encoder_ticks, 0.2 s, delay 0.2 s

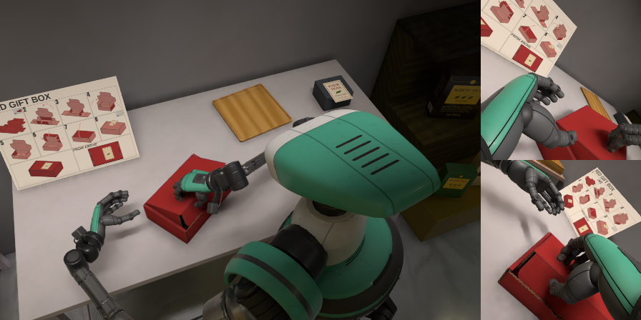R joints 59 27 -71 124 18 -87 63, 432 47 138, 17 7 -98, 93 31 18, 35, tips 17 26 123, 20 77 125, 4 76 124, -13 74 122, -27 75 109. L joints 42 43 -36 67 137 -61 -9, 562 168 143, -29 -94 -17, -96 29 0, 61, tips 15 -8 125, 21 -84 125, 4 -84 125, -12 -86 122, -28 -87 109. Torso joints 248. Base. Camera -86 480 1174, 38 -49 -78, -78 -62 1
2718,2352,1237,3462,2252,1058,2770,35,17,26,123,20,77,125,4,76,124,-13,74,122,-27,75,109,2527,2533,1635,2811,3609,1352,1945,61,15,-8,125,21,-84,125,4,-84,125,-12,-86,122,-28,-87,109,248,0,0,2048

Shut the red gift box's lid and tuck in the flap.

2708,2355,1228,3464,2243,1061,2774,41,15,20,124,21,78,126,4,77,125,-13,75,122,-27,76,110,2527,2533,1635,2810,3609,1352,1945,60,15,-9,125,21,-84,125,4,-84,125,-12,-85,122,-28,-87,109,248,0,0,2048
